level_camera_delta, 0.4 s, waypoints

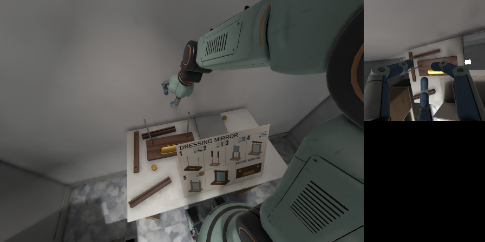R -38 417 441, -34 89 32, 78 45 -43, 40, tips 0 -35 145, 21 12 144, -21 12 144. Base. Camera 758, 0 80 60, 100 0 0

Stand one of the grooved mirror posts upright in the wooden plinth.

R480530536468532522518t500498501i511506503m489506503
